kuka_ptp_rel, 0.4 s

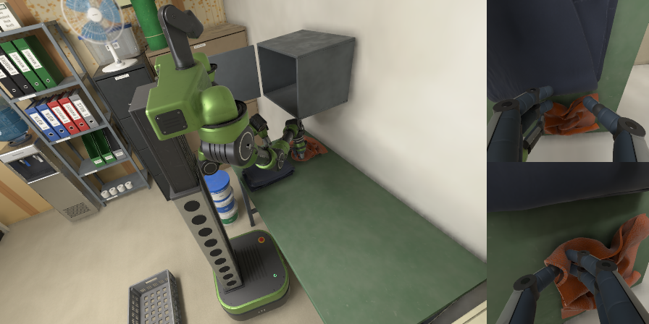R joints -48 38 52 -19 -102 -46, 511 234 42, 8 32 -94, -8 95 32, 0, tips 0 -7 145, 12 5 147, -12 4 147. L joints 8 -22 140 -38 -92 -107, 356 328 131, 26 2 -97, 6 100 4, 44, tips 0 31 145, 12 -30 147, -12 -30 147. Torso joints 639. Base. Camera 45 -755 935, 10 77 -63, 95 -26 -18

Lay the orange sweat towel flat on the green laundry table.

R: PTP_REL {A1 0.47, A2 -8.57, A3 14.67, A4 -5.36, A5 -4.42, A6 2.34}
L: PTP_REL {A1 -0.05, A2 0.09, A3 -0.03, A4 -0.02, A5 -0.08, A6 0.00}
L: GRIP(44.3)
